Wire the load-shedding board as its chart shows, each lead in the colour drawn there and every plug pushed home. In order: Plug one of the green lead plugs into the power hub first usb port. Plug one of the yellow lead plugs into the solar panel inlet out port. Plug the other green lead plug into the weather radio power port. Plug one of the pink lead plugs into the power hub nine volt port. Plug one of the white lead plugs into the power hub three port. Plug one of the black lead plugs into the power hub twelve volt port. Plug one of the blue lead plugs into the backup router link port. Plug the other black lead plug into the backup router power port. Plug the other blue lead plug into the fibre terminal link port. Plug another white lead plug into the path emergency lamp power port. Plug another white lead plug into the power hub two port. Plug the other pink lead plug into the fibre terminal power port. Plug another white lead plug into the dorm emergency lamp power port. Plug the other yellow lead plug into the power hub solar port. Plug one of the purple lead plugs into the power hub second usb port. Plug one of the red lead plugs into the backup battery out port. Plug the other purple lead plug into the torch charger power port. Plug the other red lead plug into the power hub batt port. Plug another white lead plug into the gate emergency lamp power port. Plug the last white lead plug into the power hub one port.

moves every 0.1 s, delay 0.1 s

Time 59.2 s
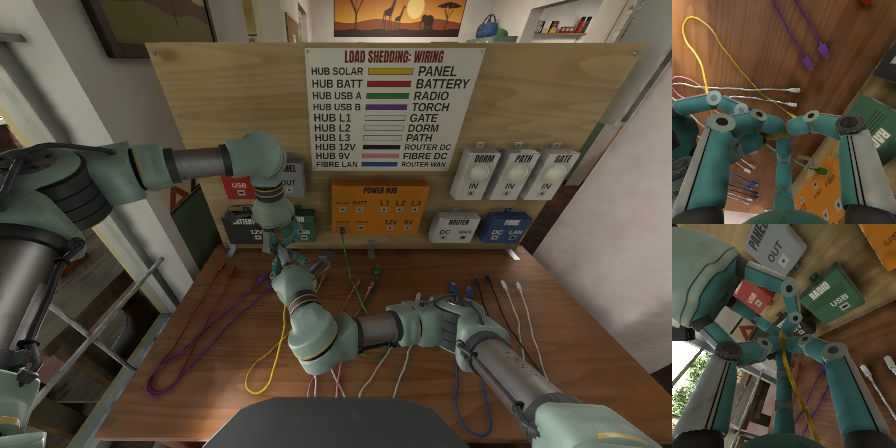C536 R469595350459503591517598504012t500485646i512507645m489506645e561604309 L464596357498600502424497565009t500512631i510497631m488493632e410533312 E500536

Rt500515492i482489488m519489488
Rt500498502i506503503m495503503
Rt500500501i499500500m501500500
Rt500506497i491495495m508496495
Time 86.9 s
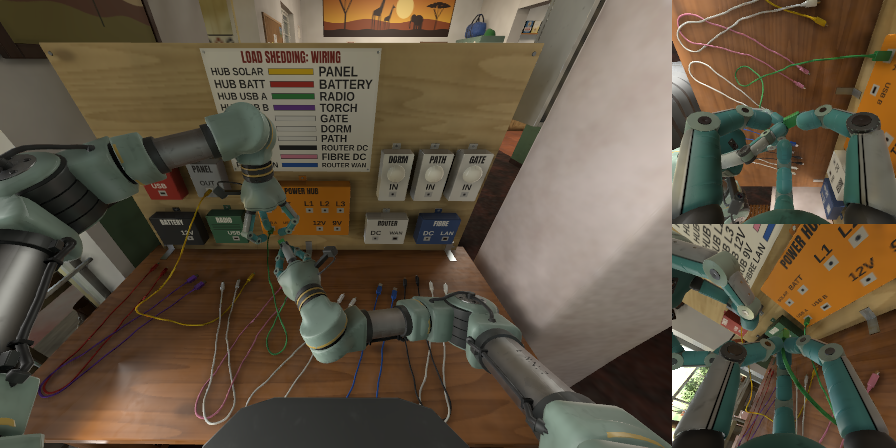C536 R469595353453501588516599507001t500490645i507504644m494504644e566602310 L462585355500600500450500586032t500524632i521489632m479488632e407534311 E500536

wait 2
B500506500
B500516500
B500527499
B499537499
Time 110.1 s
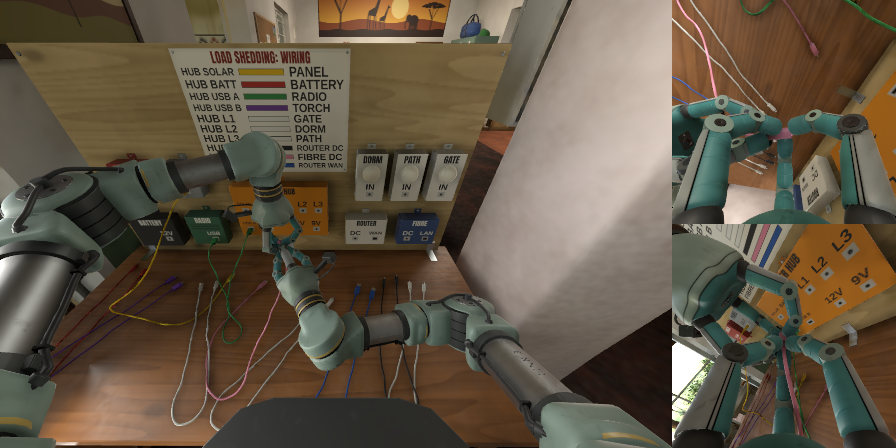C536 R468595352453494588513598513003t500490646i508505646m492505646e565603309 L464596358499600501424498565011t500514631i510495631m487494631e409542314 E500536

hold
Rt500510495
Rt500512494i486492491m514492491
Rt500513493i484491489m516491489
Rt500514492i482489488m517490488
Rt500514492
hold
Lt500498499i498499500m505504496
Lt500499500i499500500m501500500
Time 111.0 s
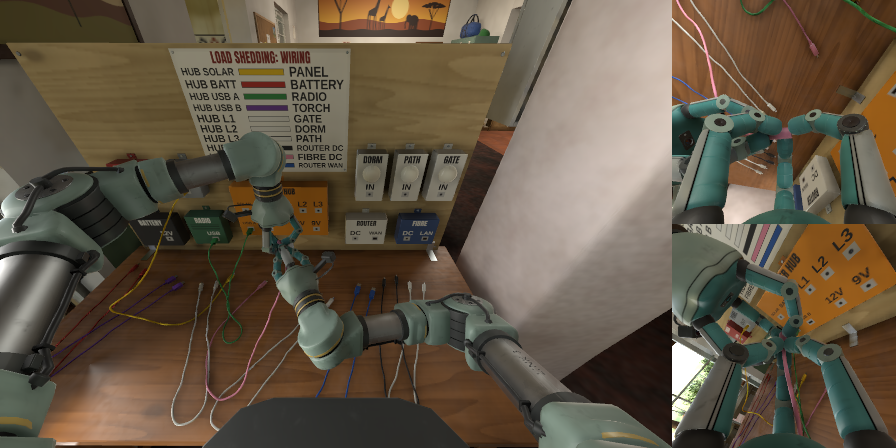C536 R468595352453494588513598513001t500491645i507504645m493505645e565603309 L464596358499600501424498565011t500514631i510495631m487494631e409542314 E500536

Lt500502500i501499500m499499500
Lt500503500i503498500m498499500
Lt500504499i504497500m497498499
Lt500504500i504497500m497498500
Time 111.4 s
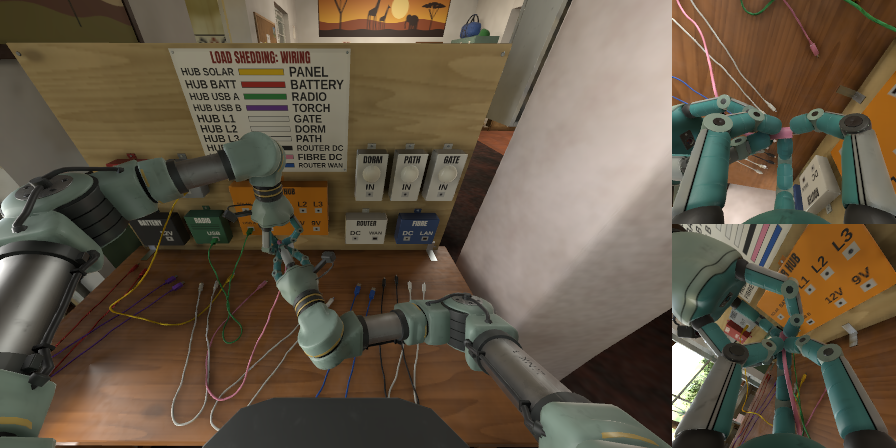C536 R468595352453494588513598513001t500491646i507504645m493504645e565603309 L464596358499600501424498565015t500517631i512494631m485493632e409542314 E500536

Lt500503500m498499500
hold
Lt500499500
Lt500499500
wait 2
L498495502
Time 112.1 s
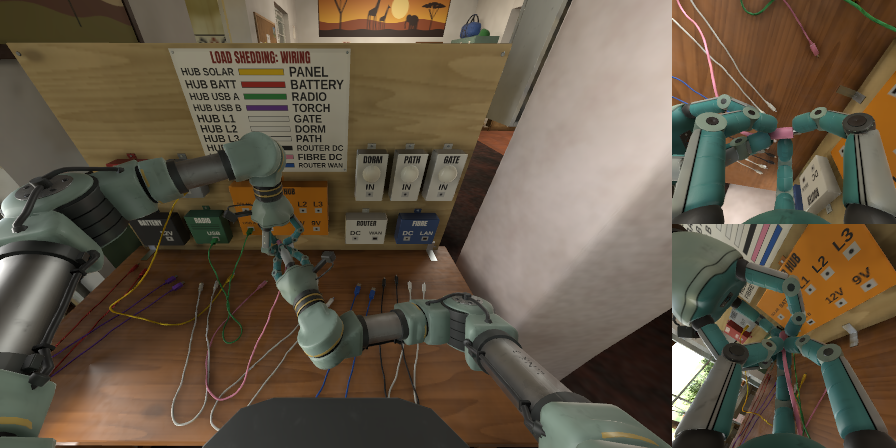C536 R468595352453494588513598513001t500491646i507504645m493504645e565603309 L464596358499600501424498565021t500519631i515492631m482491632e409542314 E500536

L495490505
L492480506t500501500i501499500
L492472505500501500500t500501501i502498501m500499501
L493467499500507500500t500502501
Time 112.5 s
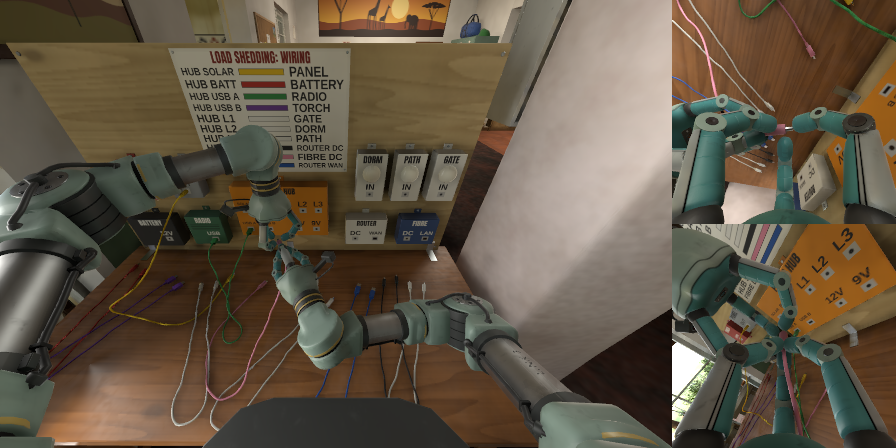C536 R468595352453494588513598513001t500491646i507504645m493504645e565603309 L462591360499600501424498565022t500519631i516491631m482491632e409539313 E500536

R502499500 L495469492500514500500
R505503505499503500500 L498479487500520500500i501499501m499499500
R509509512499508500500 L501491485499522500500
R514516521498513500500 L503499486499519500500
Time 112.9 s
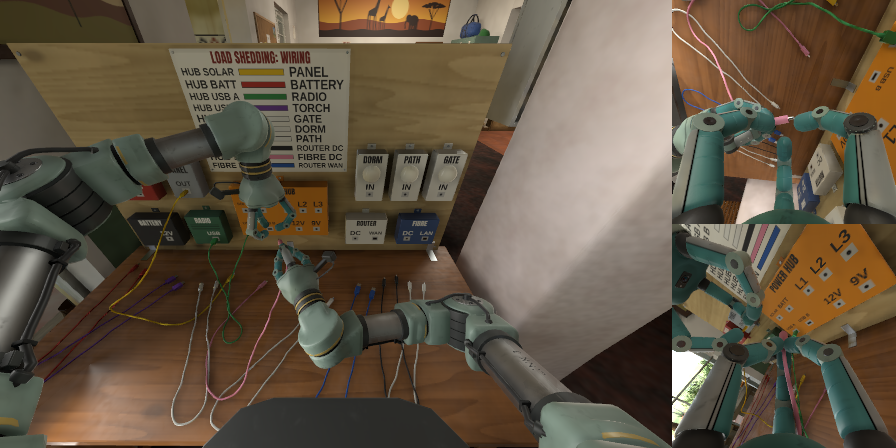C536 R469597354456495590514598512001t500491646i507504645m493504645e565604309 L460584357499600501438499579025t500521632i517490632m482490632e407536312 E500536

R518521528498517500500 L503502489499515500500
R522526534497521499500 L502501493
R524528538497523499500
R523528538497523499500e477511493 L501499498500501500500
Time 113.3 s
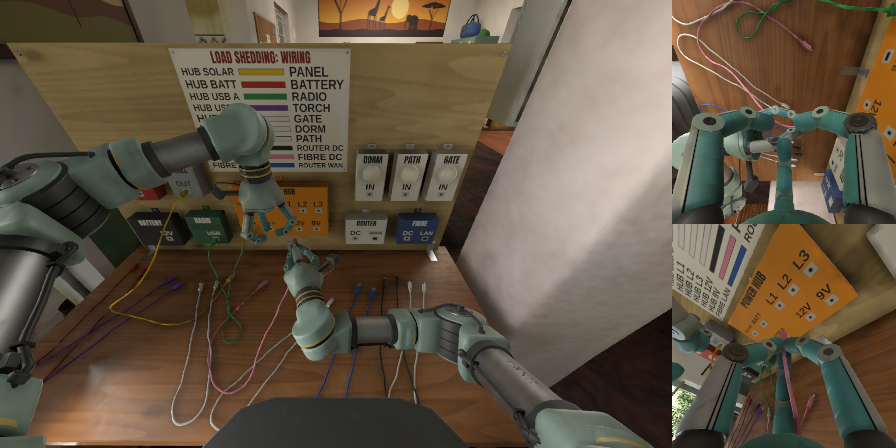C536 R475604364474498596516598507001t500491646i507504645m493504645e562608306 L461585354500600500449499586026t500521632i518490632m481490632e406537311 E500536

R521527538497521499500
R516522537498516500500
R512519535498511500500
R508514530499506500500
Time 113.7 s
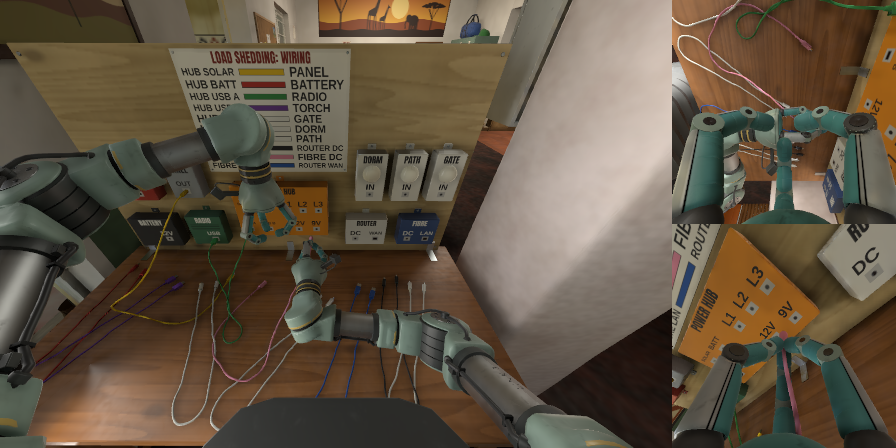C536 R483614379498501600518598500001t500491646i507504645m493504645e553611304 L461585354500600500449500586026t500521632i518490632m481490632e406537311 E500536

R504509523
R502504514
R501500506 L501498498
hold
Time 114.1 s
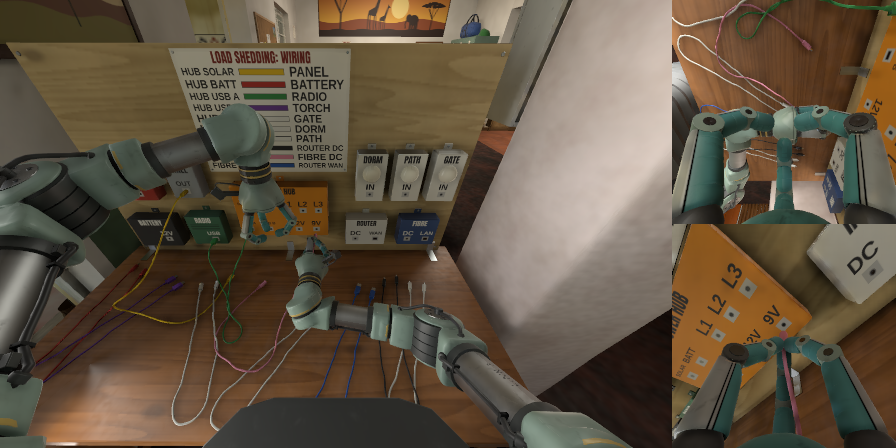C536 R484617386500501600518598499001t500491646i507504645m493504645e550609305 L461585354500600500449500586026t500521632i518490632m481490632e406537311 E500536

hold
hold
R501498505500501500500
R502498511
R501498513
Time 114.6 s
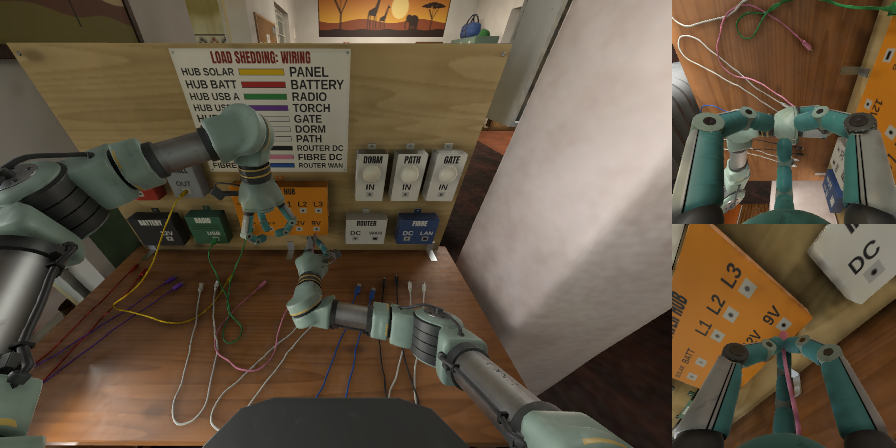C536 R484617387501501600518598499001t500491646i507504645m493504645e550609306 L461585354500600500449500586026t500521632i518490632m481490632e406537311 E500536

R502499512
R501499509
R502498507501500500500
R501498504
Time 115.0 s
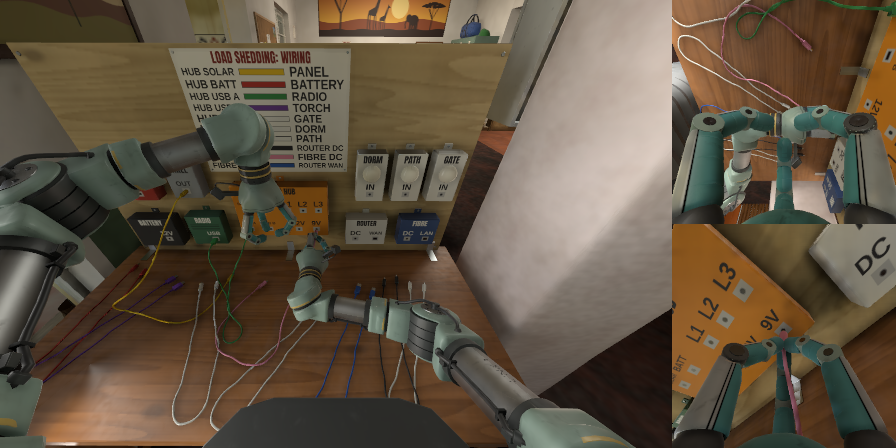C536 R484617391501501600518598499001t500491646i507504645m493504645e549607307 L461585354500600500449500586026t500521632i518490632m481490632e406537311 E500536

hold
hold
hold
R502499503
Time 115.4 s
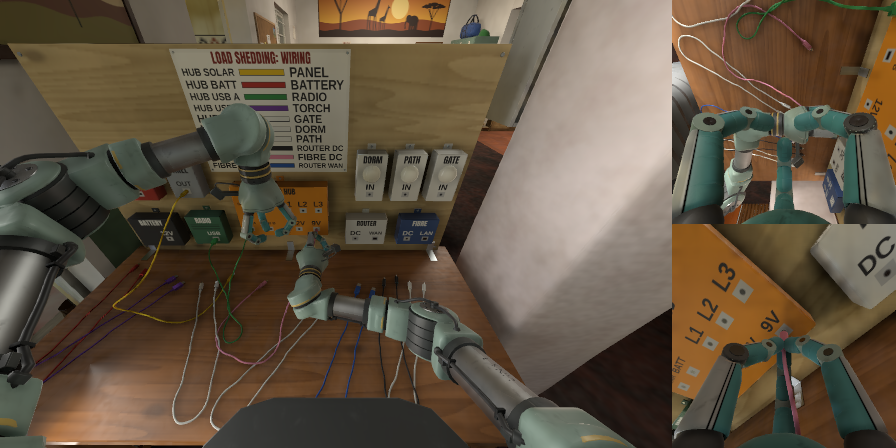C536 R484617392501500600518598499001t500491646i507504645m493504645e548607307 L461585354500600500449500586026t500521632i518490632m481490632e406537312 E500536

R502498506
R502498508
R502498509
R502498511
